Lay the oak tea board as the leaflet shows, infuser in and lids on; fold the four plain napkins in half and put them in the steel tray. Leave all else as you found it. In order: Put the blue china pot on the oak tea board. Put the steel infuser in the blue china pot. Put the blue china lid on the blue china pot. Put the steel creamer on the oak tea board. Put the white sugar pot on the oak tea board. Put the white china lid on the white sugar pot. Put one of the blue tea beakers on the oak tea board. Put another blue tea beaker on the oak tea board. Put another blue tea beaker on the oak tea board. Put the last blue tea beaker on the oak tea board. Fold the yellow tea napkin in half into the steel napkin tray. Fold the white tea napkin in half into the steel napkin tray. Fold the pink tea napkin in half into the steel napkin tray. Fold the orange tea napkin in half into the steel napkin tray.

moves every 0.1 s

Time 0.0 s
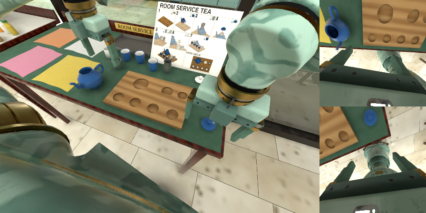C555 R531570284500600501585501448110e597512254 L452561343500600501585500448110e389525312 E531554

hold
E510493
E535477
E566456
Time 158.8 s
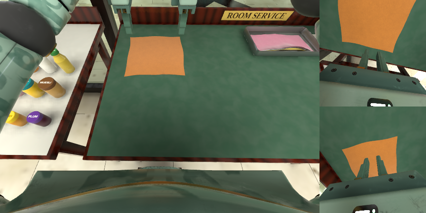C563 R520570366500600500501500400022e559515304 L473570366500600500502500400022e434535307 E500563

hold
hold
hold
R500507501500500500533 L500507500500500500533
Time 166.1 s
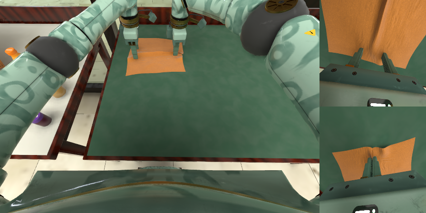C563 R518599370500600500503500400002e551534307 L474598369500600500503500400055e439550306 E500563

L500504500
L500504500
L500504500
L500503500
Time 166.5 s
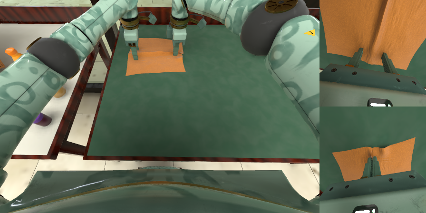C563 R518599370500600500503500400002e551534307 L474599369500600500503500400055e439551306 E500563

L500504500
hold
hold
L500504500500501500494
hold
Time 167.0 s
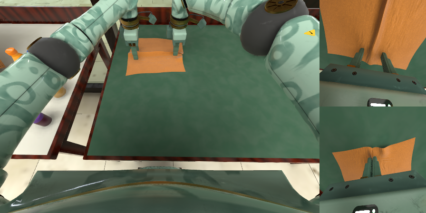C563 R518599370500600500503500400002e551534307 L474599370500600500502500400050e439551306 E500563

L500504500500500500494
hold
L500504499500500500494
hold
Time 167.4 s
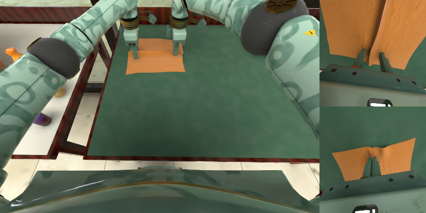C563 R518599370500600500503500400002e551534307 L474599369500600500503500400039e439551306 E500563

L500504500500500501494
hold
L500504500500500500494
hold
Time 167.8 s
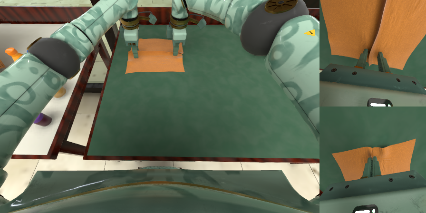C563 R518599370500600500503500400002e551534307 L474599369500600500503500400029e439551306 E500563

L499504500500500500494
hold
L499504500500500501494
hold
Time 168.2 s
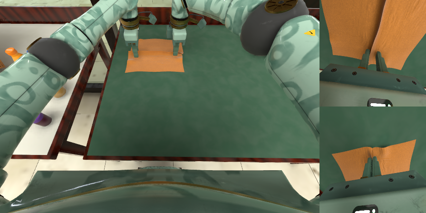C563 R518599370500600500503500400002e551534307 L474599369500600500502500400019e439551306 E500563

L500504500500500500494
hold
L499504501500500500495
hold
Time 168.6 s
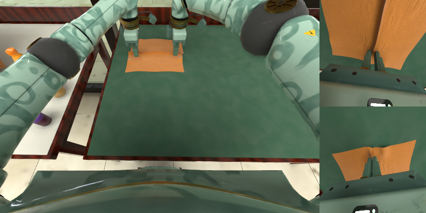C563 R518599370500600500503500400002e551534307 L474599369500600500502500400011e439551306 E500563

L499504501500500501497
hold
L499504500500500500497
hold
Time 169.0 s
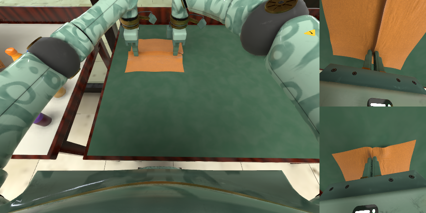C563 R518599370500600500503500400002e551534307 L474599369500600500502500400007e439550306 E500563

hold
L500504499500500501497
R501501500 L500503499
R501496500 L500497499500500500500
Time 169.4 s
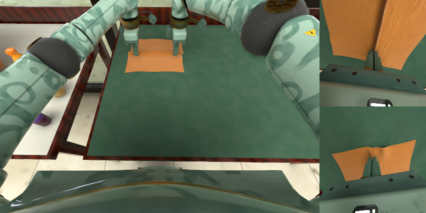C563 R518599370500600500503500400002e551534307 L474599369500600500502500400002e439550306 E500563

R501488500501501500500 L500490499501500500500
R500479500502501500500 L500480499502500500500
R500473499503500500500 L500474499503500500504
R500472499503500500500 L500472499503500500500
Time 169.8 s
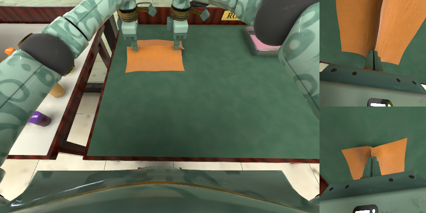C563 R518590370500600503503503400002e555528307 L474591369500600504503504400002e437548306 E500563

R500470500503500500500 L500471499503499500500
R500469500503500500500 L501469500503499500500
R500469499503500500500 L500469500503500500500
R501469499503500500500 L500469499503500500500
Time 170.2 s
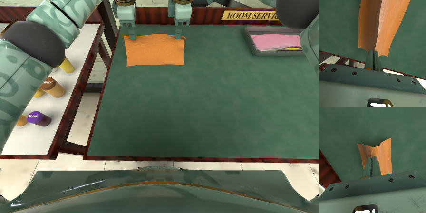C563 R518577370500600508503508400002e558520306 L474578369500600508503508400002e434543307 E500563

R500469499503500500500 L500470499502500500500
R500470498503500500500 L501470499503500500500
R501472497502500500500 L502472497503500500500
R503475494503501500500 L502475494503500501500
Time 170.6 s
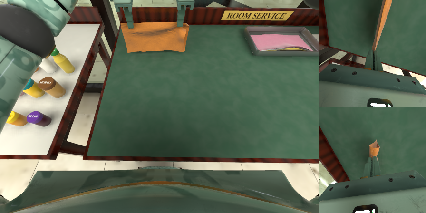C563 R519565369500599512503512401002e560512304 L475566368500599512503512401002e433536307 E500563

R504478490504501500500 L504478491504500501500
R506483485506501500500 L507481487506501500500
R508487481508501500500 L508485483507502500500
R509491478508501501500 L509490480508502500500
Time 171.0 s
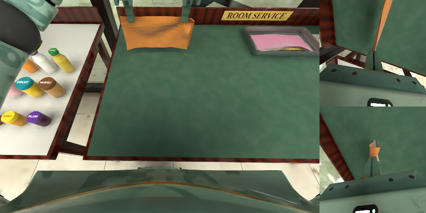C563 R521558363501598522501522402002e571505301 L477558363499598522501522402002e428534307 E500563

R510493477507501501500 L510493478508501500500
R509495478506501500500 L509496479506501500500
R508496480506501500500 L508497481505501500500
R506496483505501500500 L508497484505501500500
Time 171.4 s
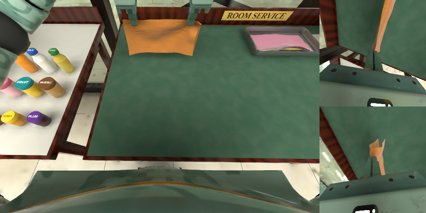C563 R525556354500595532499532405002e583501296 L481557354500595532500532405002e422534306 E500563

R505497486503501500500 L506497488504501501500
R503498492502501500500 L503498493502501500500
hold
hold
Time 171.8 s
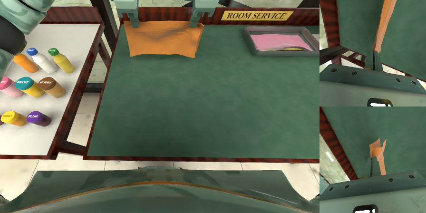C563 R526555351501594534498534406002e587500294 L482556352500594534499534406002e421533305 E500563

hold
L501499499
hold
hold
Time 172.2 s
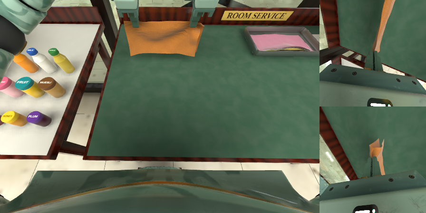C563 R526555351501594534498534406002e587500294 L482556352500594534499534406002e421533306 E500563

B500498500
B500494500
B500487500
B500479500
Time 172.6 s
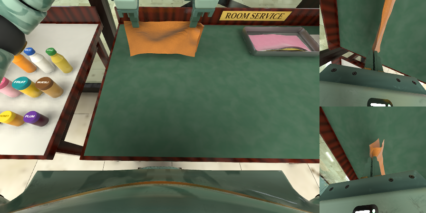C563 R526555351501594534499534406002e586500294 L482556352500594534499534406002e420533306 E500563

B500472500
B500466500
B500460500
B500454500
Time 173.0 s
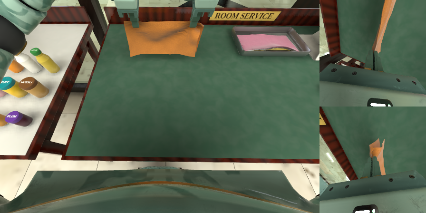C563 R526555351501594534499534406002e585500294 L482556352500594534499534406002e419533306 E500563

B500449500
B500444499
B499441499
B499437500
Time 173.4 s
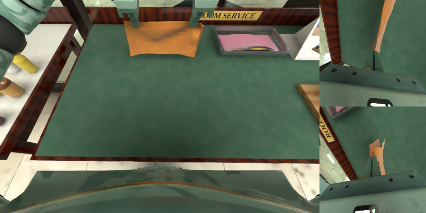C563 R526556351501594534498534406002e587500294 L482556352500594534499534406002e421533305 E500563

B500435500
B500433500
B500432499
B500431500
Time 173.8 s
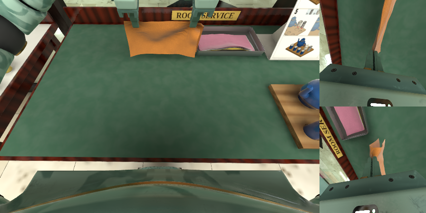C563 R526556351501594534498534406002e587500294 L482556352500594534499534406002e421533305 E500563

B500431500
B500433500
B500435499
B500438499
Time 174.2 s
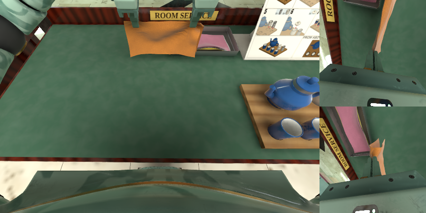C563 R526556351501594534498534406002e583500294 L482556352500594534499534406002e417533305 E500563

B499441500
B499446500
B500450500
B500455499
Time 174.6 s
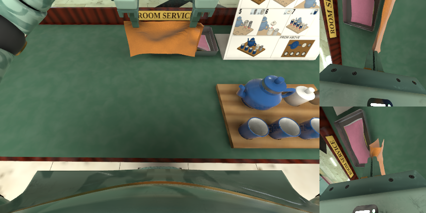C563 R526555351501594534498534406002e584500294 L482556352500594534499534406002e418533306 E500563

B500461500
L499499499 B500468500
B500474500
B500481499
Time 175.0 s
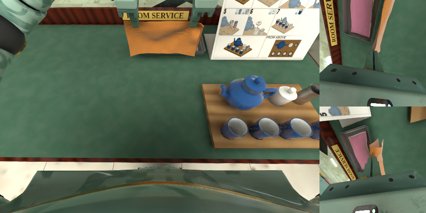C563 R526556351501594534498534406002e586500294 L482556352500594534499534406002e421533306 E500563

B500488500
hold
hold
hold
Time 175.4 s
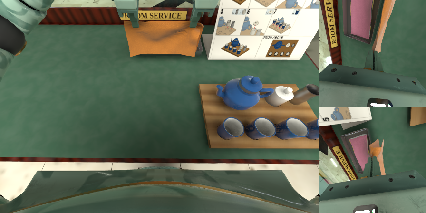C563 R526555351501594534499534406002e587500294 L482556352500594534499534406002e421533306 E500563

hold
hold
hold
hold
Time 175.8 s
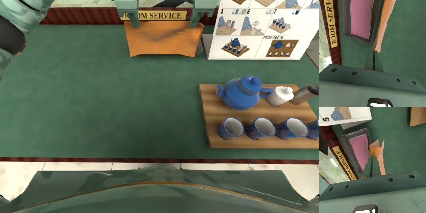C563 R526556351501594534499534406002e587500294 L482556352500594534499534406002e421533306 E500563

hold
hold
hold
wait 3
R502499507502500500500 L501499507502500500500
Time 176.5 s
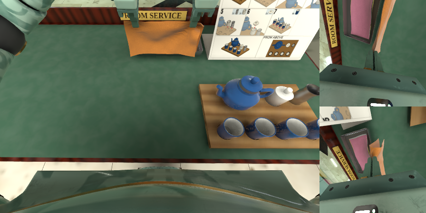C563 R526555352501594534499534406002e587500294 L482556352500594534499534406002e421533306 E500563

R504498516505500500500 L503498516505500500500
R505498524507500500500 L505497524507500500500
R507498529509500500500 L506497529509500500500
R507497533510499500500 L506497533510500500500
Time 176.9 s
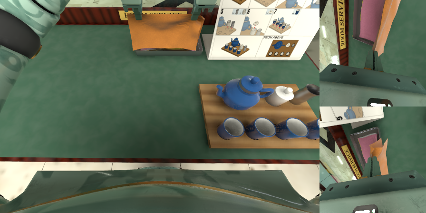C563 R528555361501591542499542409002e586502295 L484555361500591542499542409002e426536306 E500563

R508497535510499500500 L507496535511500500500
R508496535510500500500 L507496536511500500500
R508496535511500500500 L506495536512500500500
R507497536511500500500 L505496536512500500500
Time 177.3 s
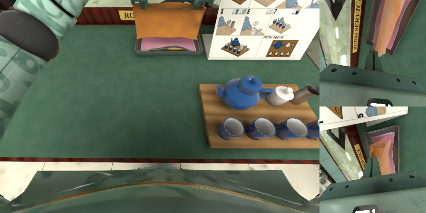C563 R532554378501583556499556417002e585505297 L487554378500583556500556417002e434539307 E500563

R505498536511500500500 L505497536511500500500
R503499536511499500500 L503499536511500500500
R502500536511499500500 L501500536511500500500
R500501535511500500500 L500500536511501500500
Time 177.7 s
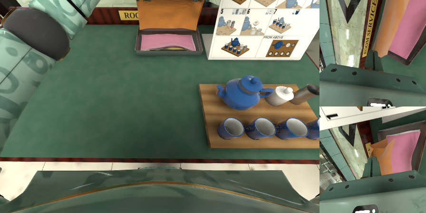C563 R534554394500573568500568427002e581510300 L489554394500574567500567426002e440538307 E500563

R500502534510500500500 L499501535511501500500
R500505530509500500500 L499504530510500500500
R500510523508500500500 L499509523508500500500
R500515513 L499515513
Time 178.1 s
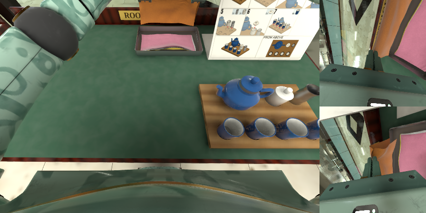C563 R534558405501565576500576435002e575517304 L489557405501565576499576435002e445537307 E500563

R499519504 L499519504
R500519499 L499519500500500500500
R500516498499500500500 L500516498
R501509499 L500509498
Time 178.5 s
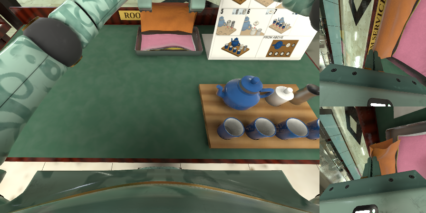C563 R534565406501565576500576435002e574522304 L489564406501565576499576435002e445541307 E500563

R500502499
hold
hold
hold
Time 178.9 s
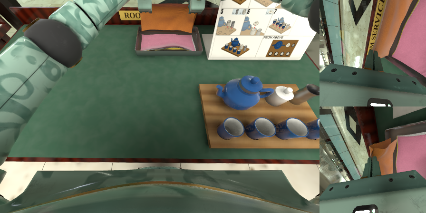C563 R534565406500566575500575434002e574522305 L489565406501565576500576435002e445542307 E500563

hold
hold
L500498499
hold
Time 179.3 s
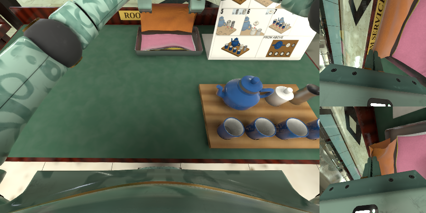C563 R534565406500566575500575434002e574522305 L489565406501565576500576435002e445542307 E500563

hold
hold
hold
hold
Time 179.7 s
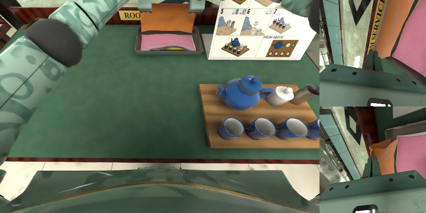C563 R534565406500566575500575434002e574522305 L489565406501565576500576435002e445542307 E500563

hold
hold
hold
hold
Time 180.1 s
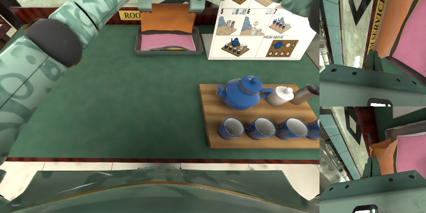C563 R534565406500566575500575434002e574522305 L489565406501565576500576435002e445542307 E500563

hold
hold
hold
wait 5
R500503495499500500500 L499503496498500500500
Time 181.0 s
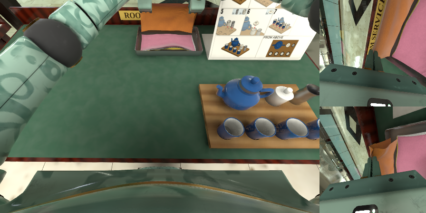C563 R534565406500566575500575434002e574522305 L489565406501565576500576435002e445542307 E500563

R501507491498500500500 L499507491497500500500
R501510488497500500500 L500511487496499501500
R500512485496500500500 L499513485496499501500
R501515483495501500500 L499515484495500500500
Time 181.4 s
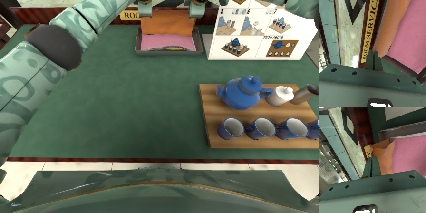C563 R534569402500568573500573432002e577522304 L489569402500569573500573431002e443545307 E500563

R501516482494501500500 L500516482494500500500
R500516482494500500500 L499516482494500500500
R501515481494500500500 L499516482494500500500
R501515481493500500500 L499516481493500500500
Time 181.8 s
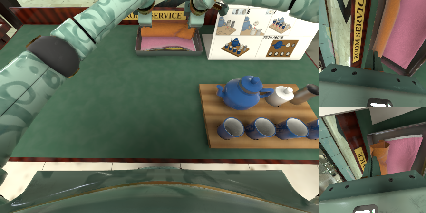C563 R534577394500574567499567426002e580523303 L488577394501575566499566425002e439550306 E500563

R501515481492500500500 L499516481492499501500
R501516480491500500500 L499516481491499501500
R501516480491501500500 L500516481491500500500e496504499
R501515481491501499500 L499516480491500500500
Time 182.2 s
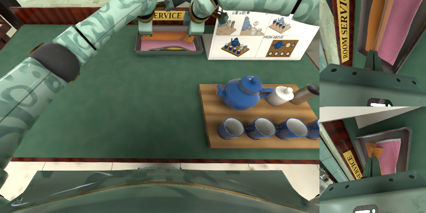C563 R534584386500582557499557418002e582523303 L488584386500582557499557418002e437553305 E500563

R500515481491500499500 L498515481491500500500
R500513483491500500500 L499513483491500500500
R501512485492500500500 L499512485492499501500
R501510488493500500500 L499510488494499501500
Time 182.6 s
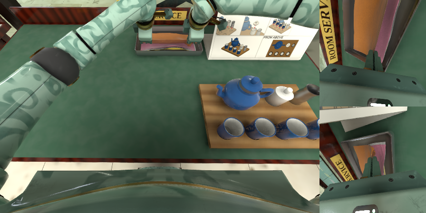C563 R534589379500588547499547412002e583524303 L488590379500589546499546411002e436556304 E500563

R501508490495500500500 L499507490495500500500
R500503494497500500500 L499504494
hold
R501499500
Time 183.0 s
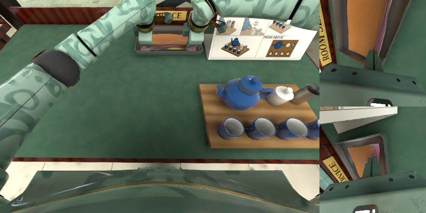C563 R533592376500591542499542409002e583525303 L488592376501591542499542409002e436557304 E500563

hold
R501499500500500500520 L500498500499500501520
hold
L499499500
hold
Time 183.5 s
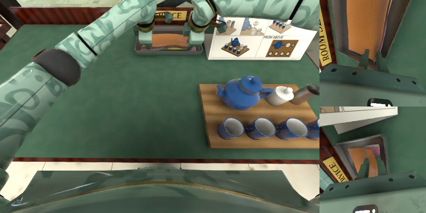C563 R534592376500591542499542409022e583525303 L488592376500591542499541409022e436556304 E500563

hold
hold
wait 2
R499493497 L501492497501500499500
R499486494500500499500 L501485494
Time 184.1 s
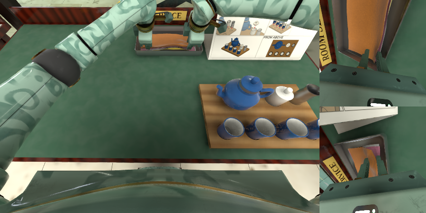C563 R534591376500591542499542409022e583524302 L488591376500591542499542409022e436556304 E500563

R499480492 L499478492
R499477490 L499475490
R498474489497501500500 L496473489498499500500
R496472487495500500500 L493472487495499500500
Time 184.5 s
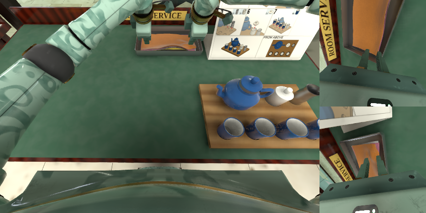C563 R533581372501591541499541409022e585518301 L487581372500591542500542409022e433553305 E500563

R495472487493500500500 L490473487493500500500
R495473487493500500500 L489474487492500500500
R496476488493500500500 L489476488493500500500
R497479489494500500500 L490479489494500500500
